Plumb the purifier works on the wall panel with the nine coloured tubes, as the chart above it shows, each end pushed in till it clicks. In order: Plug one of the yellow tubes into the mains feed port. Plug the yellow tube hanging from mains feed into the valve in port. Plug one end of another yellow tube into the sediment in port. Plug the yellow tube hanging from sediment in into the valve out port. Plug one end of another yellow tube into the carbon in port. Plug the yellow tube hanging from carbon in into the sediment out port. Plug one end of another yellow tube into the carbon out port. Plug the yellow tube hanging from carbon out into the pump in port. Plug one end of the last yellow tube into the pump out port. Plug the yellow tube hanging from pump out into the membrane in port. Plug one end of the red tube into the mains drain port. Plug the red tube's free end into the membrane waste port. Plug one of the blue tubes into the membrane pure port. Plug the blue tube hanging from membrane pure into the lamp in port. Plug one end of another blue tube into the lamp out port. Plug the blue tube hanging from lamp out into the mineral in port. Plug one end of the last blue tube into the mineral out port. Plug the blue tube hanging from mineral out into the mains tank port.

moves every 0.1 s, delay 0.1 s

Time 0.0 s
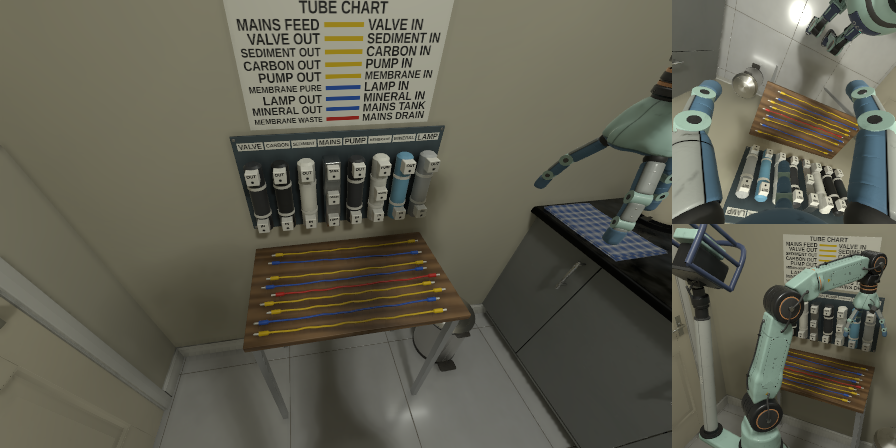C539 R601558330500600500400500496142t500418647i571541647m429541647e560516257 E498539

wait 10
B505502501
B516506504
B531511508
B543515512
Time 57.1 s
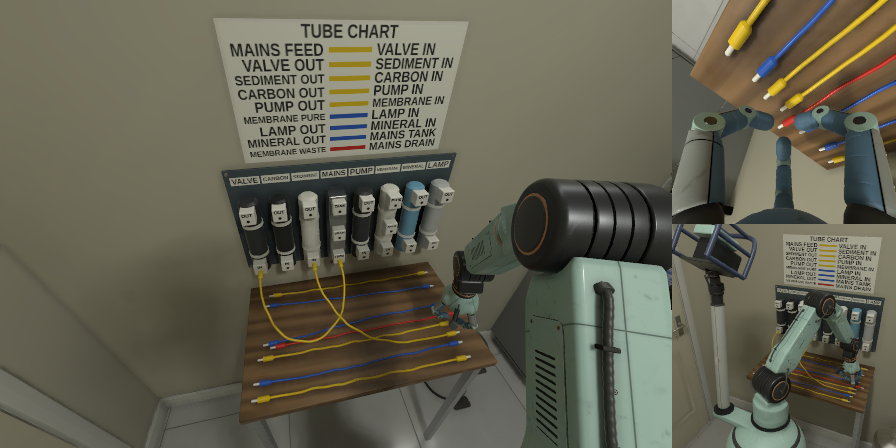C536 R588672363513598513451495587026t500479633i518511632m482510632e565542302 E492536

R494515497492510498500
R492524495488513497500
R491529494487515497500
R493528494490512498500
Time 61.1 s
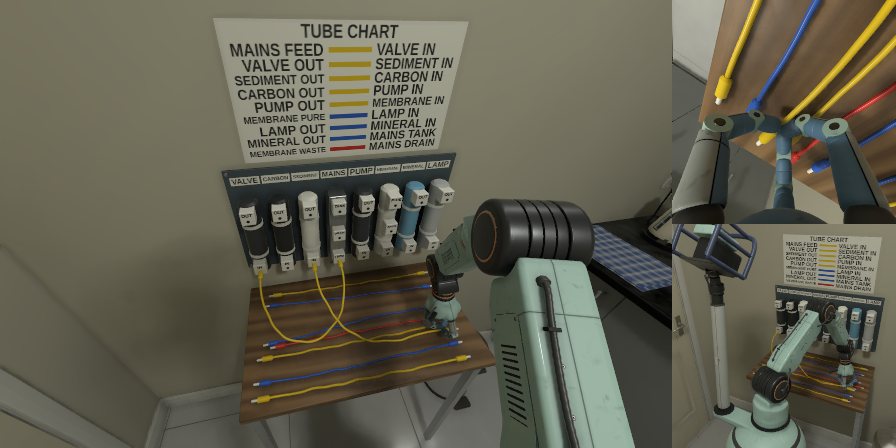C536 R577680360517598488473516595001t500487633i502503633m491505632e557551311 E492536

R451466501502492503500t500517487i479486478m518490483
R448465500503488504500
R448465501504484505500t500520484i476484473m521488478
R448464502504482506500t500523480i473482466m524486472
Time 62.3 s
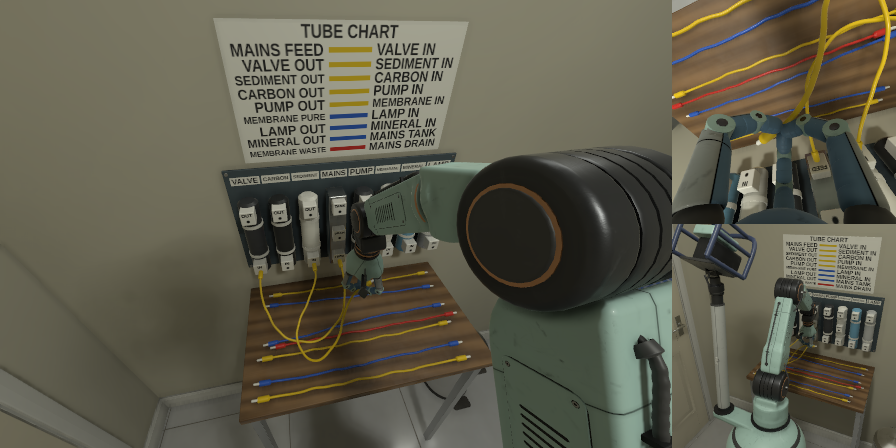C536 R509634362493599512416487553000t500489633i502504633m492505632e538527283 E492536

R446470504505481507500
R446470504505481507500
R445470505505480507500
R445472505505480507500
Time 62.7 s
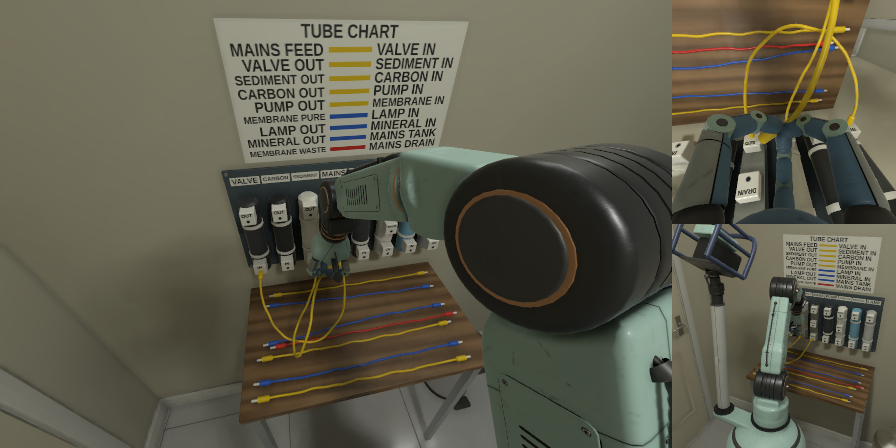C536 R485621364480597516406476526000t500489633i501504633m492505633e533528282 E492536

R444473506505481507500
R444473506505481507500
R444474506505481507500
R449477506505483507500
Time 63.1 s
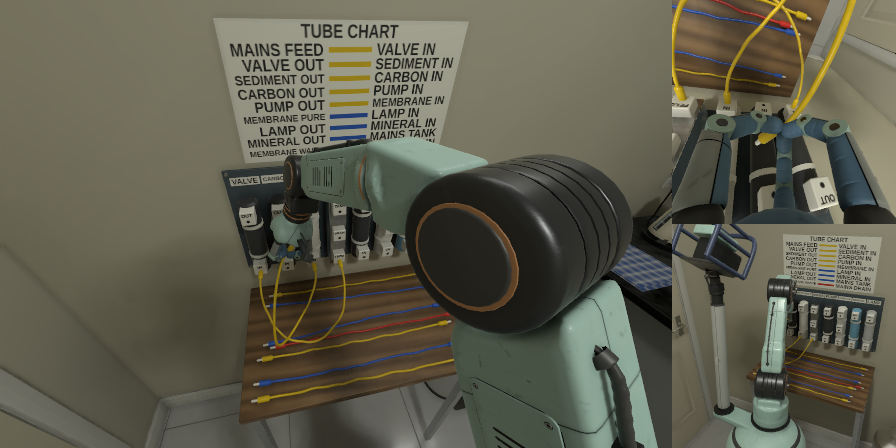C536 R460609366466593515406466496000t500489633i501504633m492505633e526532286 E492536

R456480506504485506500
R468485504503488505500
R479490503502493503500
R489495502501497502500t500528471i469479451m530482457
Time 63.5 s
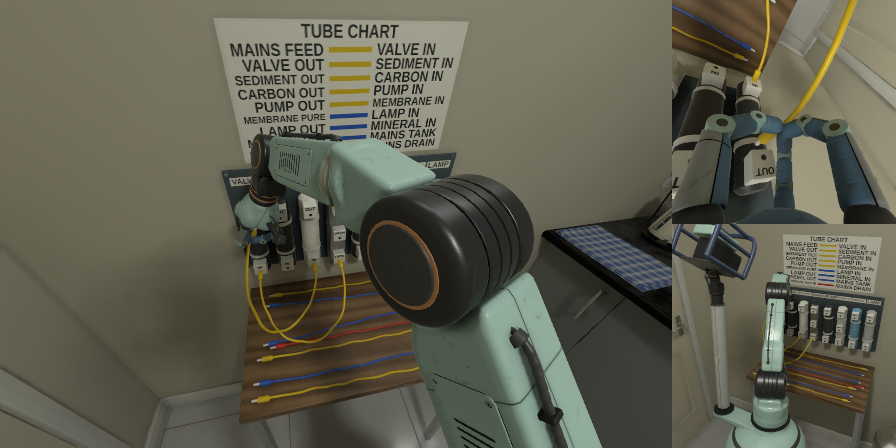C536 R443601368457589511412461475000t500489633i501504633m492505633e520538290 E492536

Rt500526475i471480458m528483463
Rt500523479i473481464m526485469
Rt500520483i476483471m523486475
Rt500517487i479485478m519488481
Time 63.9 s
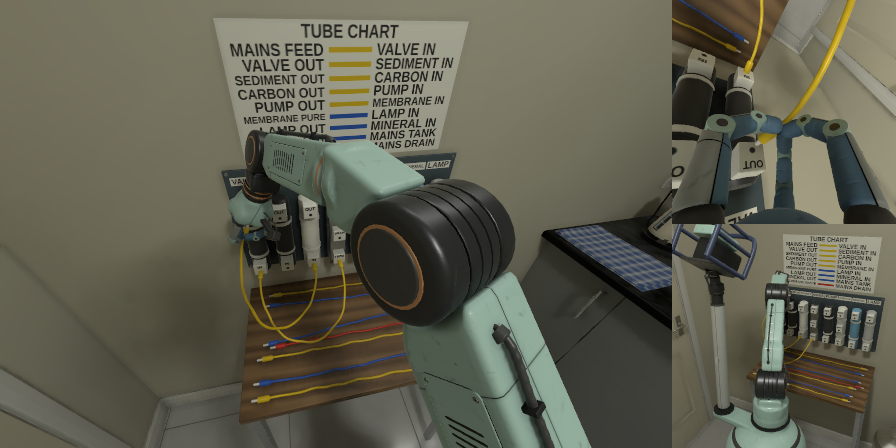C536 R441600368456589511412460473000t500489633i501504633m492505633e519538290 E492536

Rt500516487i480485479m518489482
hold
hold
hold
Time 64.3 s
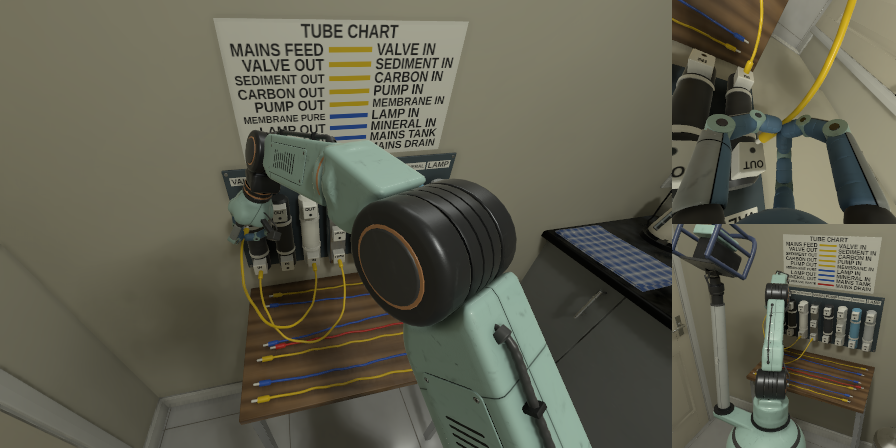C536 R441600368455589511413460473001t500489634i501504634m492505633e519538290 E492536

R500500500
hold
R501499502502497500500
R503499506505493501500
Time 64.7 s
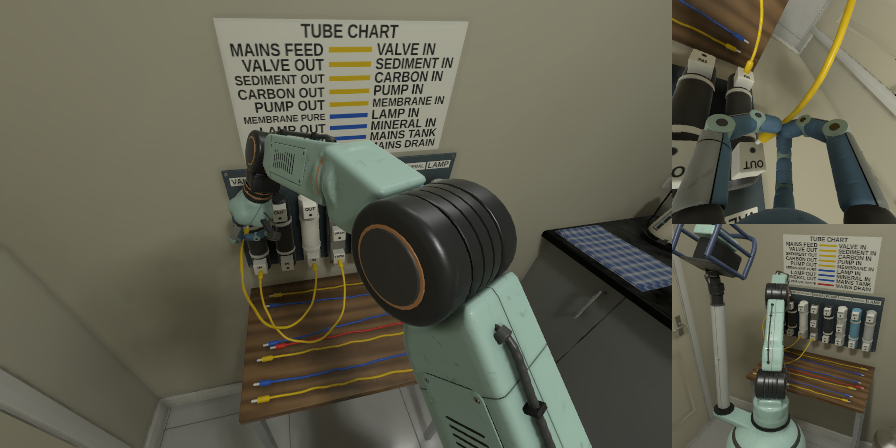C536 R441600368455589511413460473001t500489634i501504634m492505633e520538290 E492536

R503499508506493501500
R501499508
R499499507
R498500507
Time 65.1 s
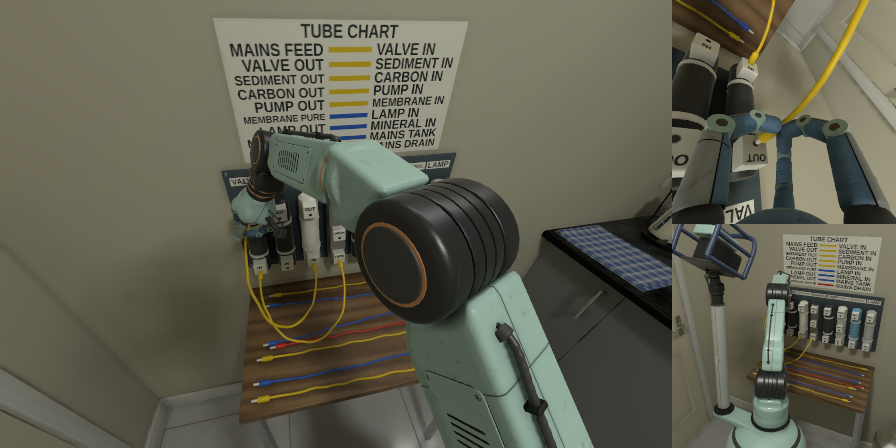C536 R442599372454588514415461464001t500489634i501504634m492505633e520539292 E492536

R499500508
R499500509
R498500512t500519484i477484473m521487477
R497501513t500522481i475482468m524486472
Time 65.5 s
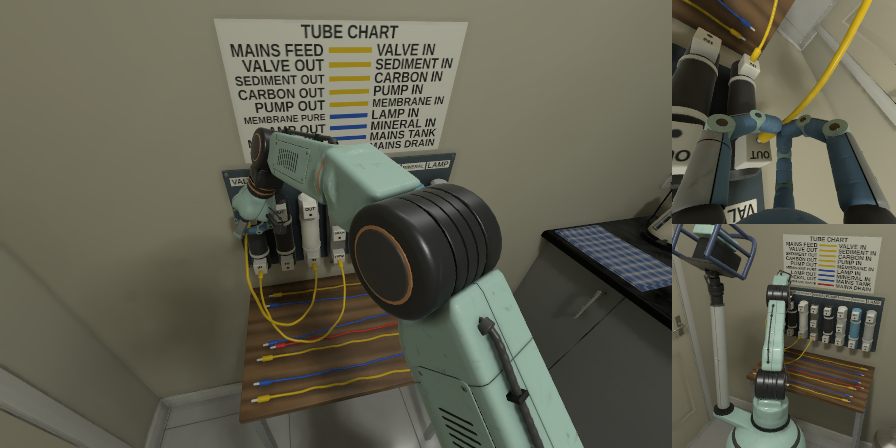C536 R441600375454588513415461464001t500489634i501504634m492505633e518542295 E492536

R497500514t500524478i473481463m527484468
R497501517t500526475i471480457m529483463
R497501517t500528471i469479451m530482457
Rt500529470i469478449m531482455
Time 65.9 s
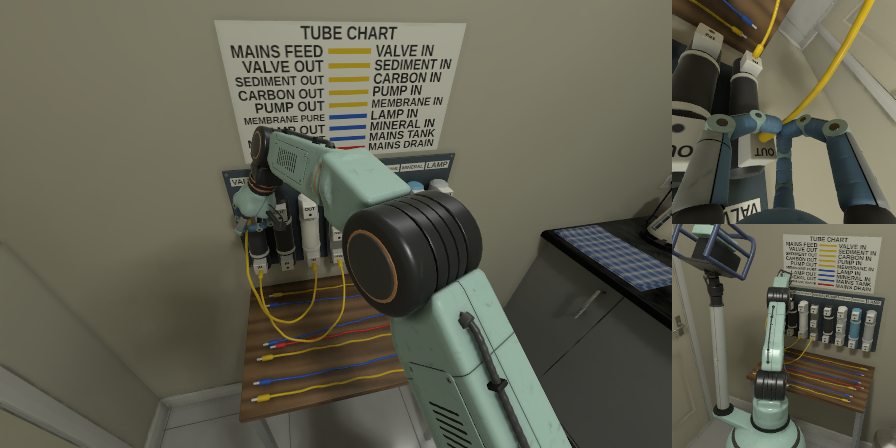C536 R441600377454588512415461464001t500489634i501504633m492505633e517544298 E492536

R497501512
R498501506
R498501502
R499501499
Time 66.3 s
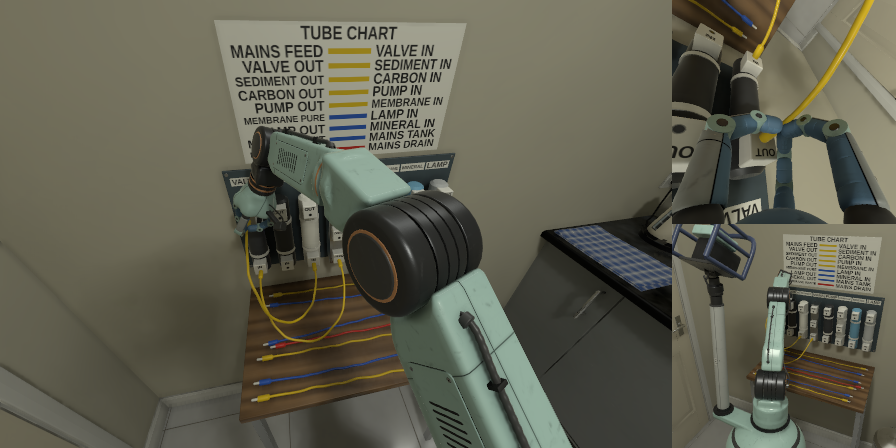C536 R441600376454588513415461465000t500489634i501504633m492505633e518542296 E492536

R500501498
R500501498500499500500
Rt500527473i470479455m529483460
Rt500525476i472480460m528484465
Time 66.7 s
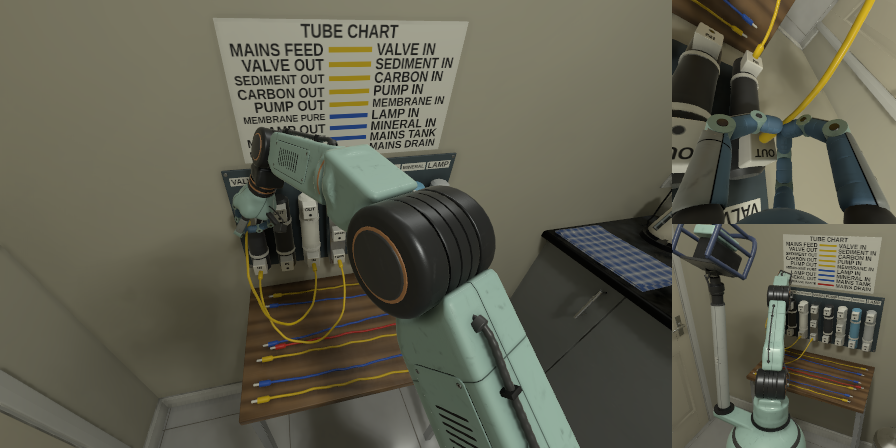C536 R441600375454588514415461464000t500489634i501504633m492505633e519542294 E492536

Rt500527473i470479454m530483460
Rt500524476i472481460m527484465
Rt500512487i487489480m515491482
Rt500496497i508501496m497501496
Rt500490499i517506499m490506499
Rt500489501i520508501m491506502
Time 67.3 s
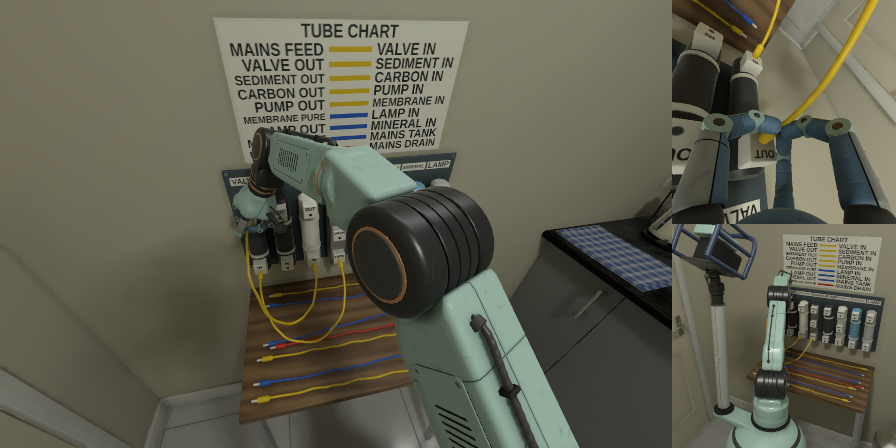C536 R441600375454588513415461464007t500485631i507505630m489506630e519542294 E492536

Ri517507502
Rt500498500i506503501
Rt500501500i500500501
Ri497499501m499500500
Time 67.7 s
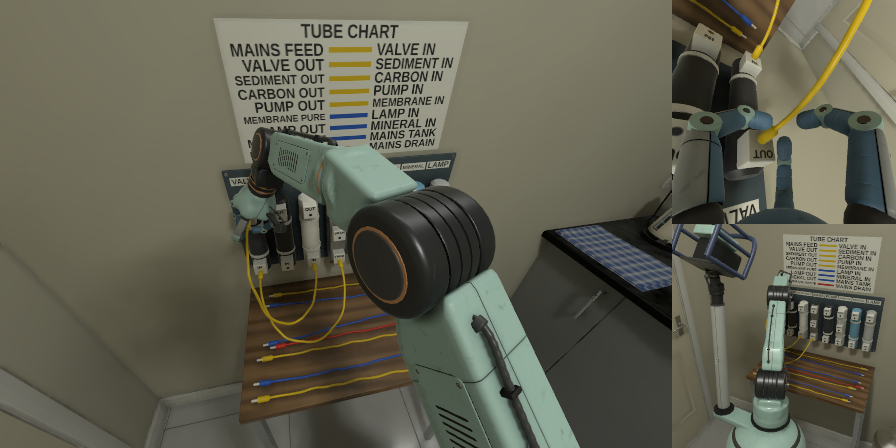C536 R441600375454588513415461464028t500478632i521511632m482511633e519541294 E492536

hold
R500499499
R501498497
R504495493
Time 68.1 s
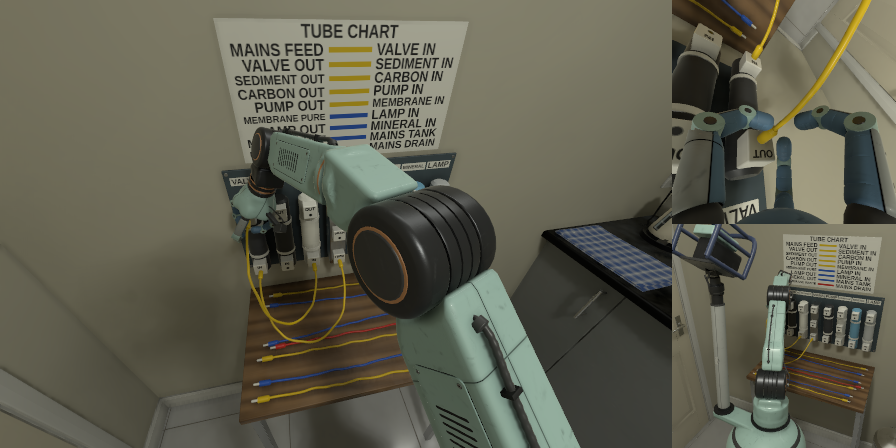C536 R441599374454588513415461464026t500479632i518510633m482511633e519541293 E492536

R507493489
R511492481501498499500
R515491470502494498500
R518493459503488496500
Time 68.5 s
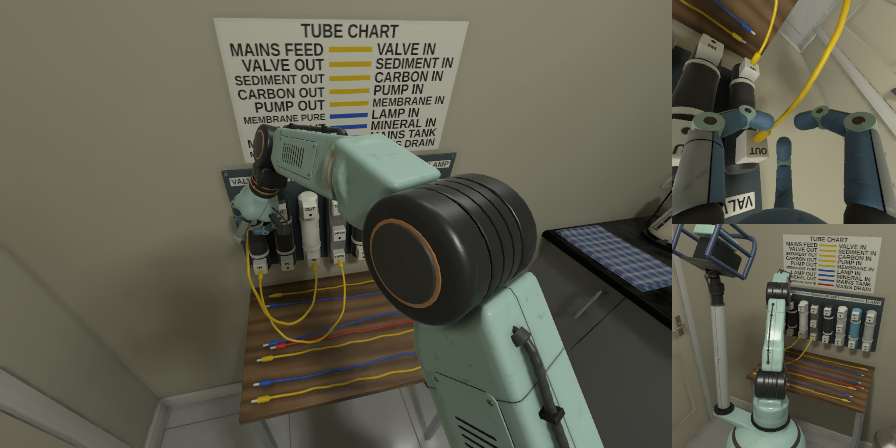C536 R446596366454588513417462460026t500479632i518510633m482511633e524533286 E492536

R519499451505483494500
R518506446507478493500
R514512442508474491500
R509520442509472490500
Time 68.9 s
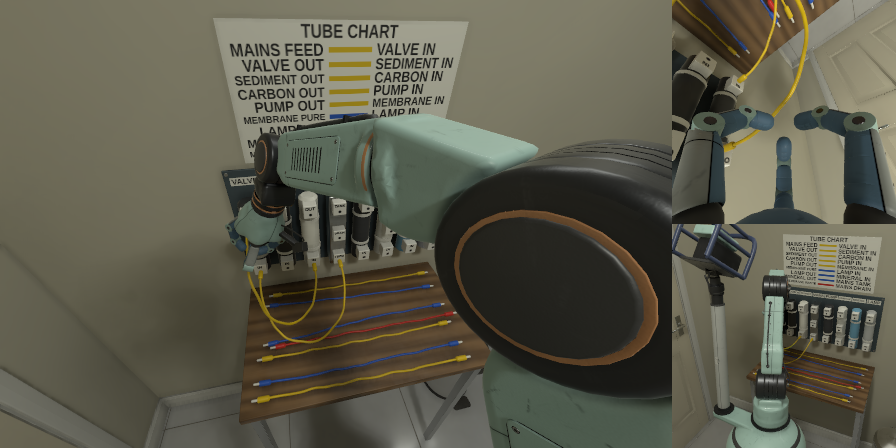C536 R453598343459591509431476432026t500479632i518510633m482511633e532522271 E492536

R505528444509472490500
R500535449508472490500
R495541454508472490500
R491548461509472490500
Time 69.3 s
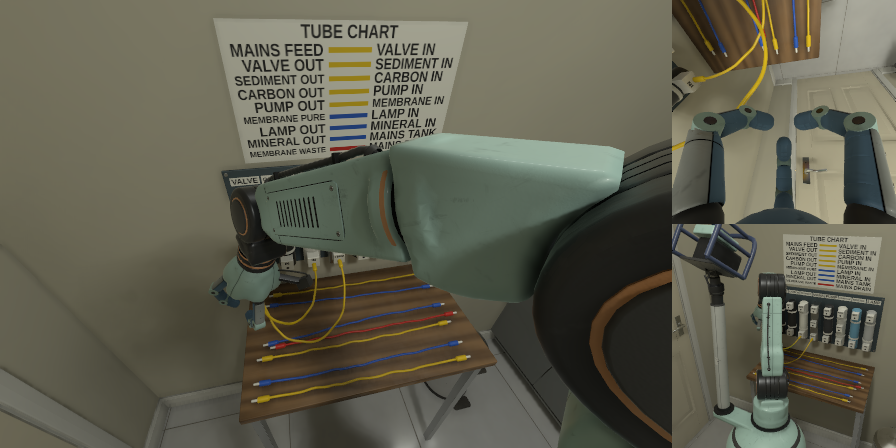C536 R454613320470595507463495407026t500479632i518510633m482511633e534519263 E492536

R488553468509472491500
R487557477508473491500
R487560485508474491500
R488562493507477493500
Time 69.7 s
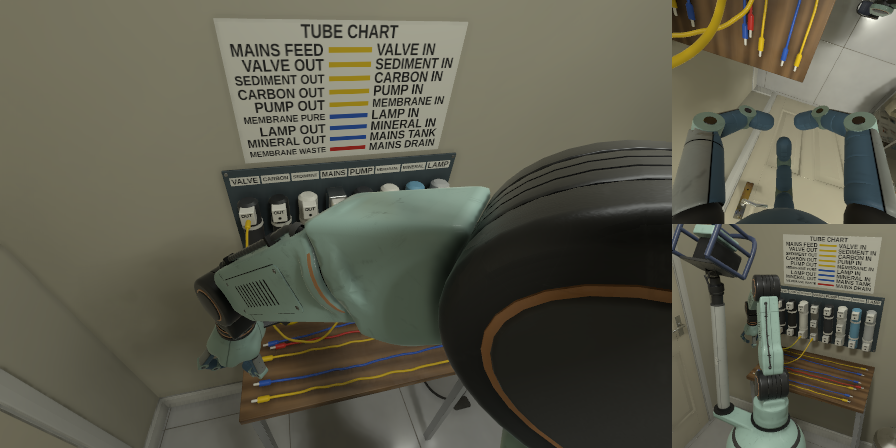C536 R449638309480597510504511401026t500479632i518510633m482511633e522524267 E492536

R490562501506482495500
R495558511504488497500
R500550521502495498500
R505540530501499500500
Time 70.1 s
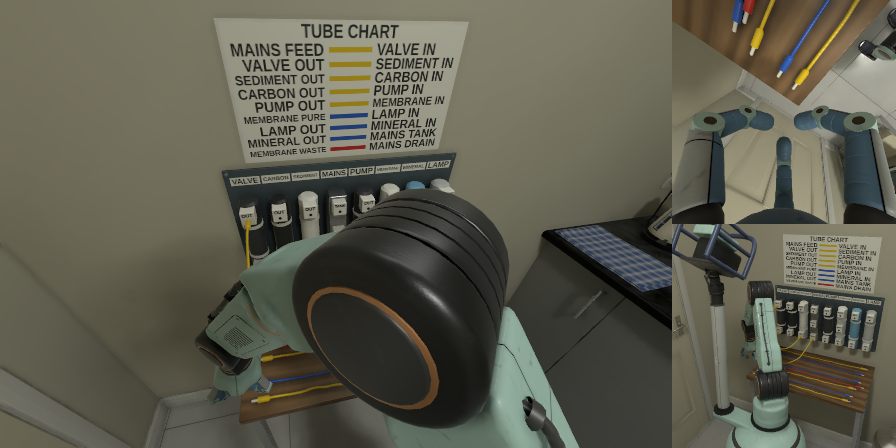C536 R447663313484598512524516404026t500479632i518510633m482511633e507536277 E492536

R508528537
R510517538501500500500
R509509535
R507505529
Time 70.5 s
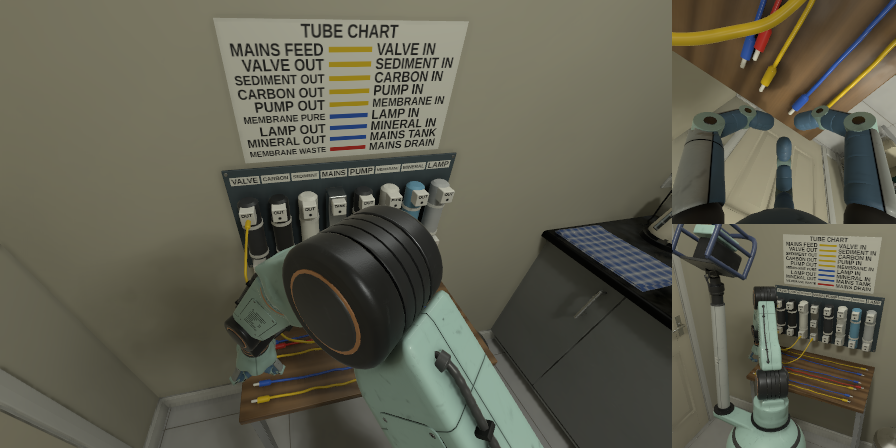C536 R450672329484598512525516404026t500479632i518510633m482511633e506544287 E492536

R505502520
R503501511
R501500504
hold
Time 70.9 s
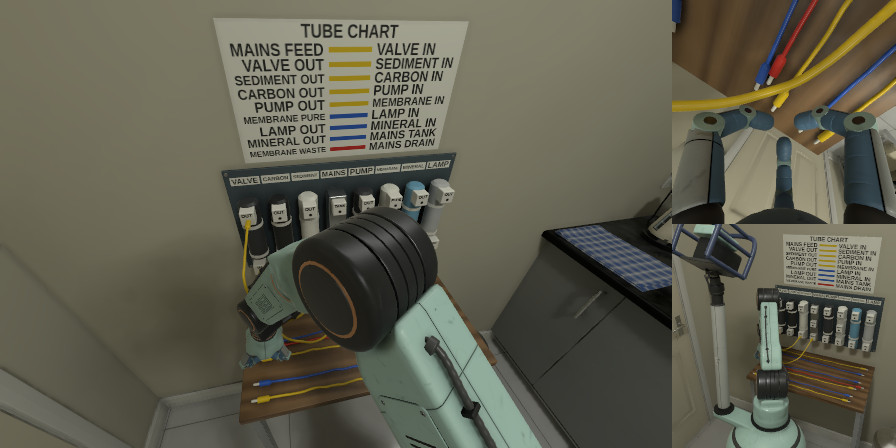C536 R452672335484598513525517404026t500479632i518510633m482511633e506545290 E492536

hold
hold
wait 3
R501508502
R503516503
